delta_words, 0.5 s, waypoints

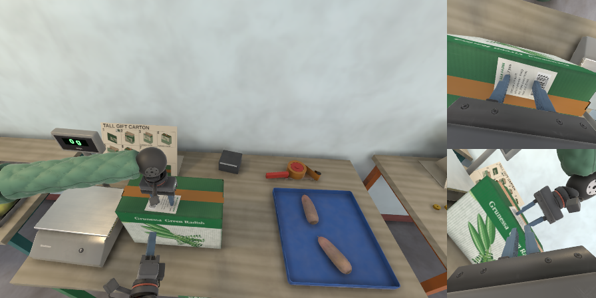R -208 632 274, -13 4 99, 32 -94 8, 14. L -203 643 413, 0 100 0, -100 0 7, 47. Base. Camera 915, 2 68 74, 100 -2 0

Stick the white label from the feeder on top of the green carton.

R right 80 down 1 near 8 tipnear 3 ccw 17 tipright 20 L right 2 up 8 away 1 close 1 B500500500
